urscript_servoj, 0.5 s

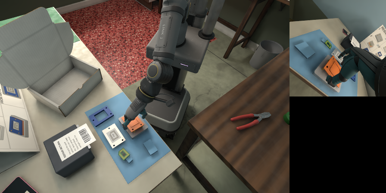R joints -11 34 -1 98 -54 28 84, 578 38 50, 0 0 -100, 87 -49 0, 45, tips 13 0 101, 12 78 102, 5 37 63. Torso joints 506. Base. Camera 824 176 604, -54 -22 -81, -41 91 2
servoj([-0.1906, 0.5927, -0.0088, 1.7188, -0.9377, 0.4917, 1.4712])
rq_move(114)
set_thumb([0.013, 0.000, 0.101])
set_index([0.012, 0.078, 0.102])
set_middle([0.005, 0.037, 0.063])
set_torso([0.506])
set_base([0.000, 0.000, 0.0000])

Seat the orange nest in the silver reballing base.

servoj([-0.2083, 0.6267, -0.0083, 1.6804, -0.9416, 0.5064, 1.4754])
set_thumb([0.012, 0.000, 0.101])
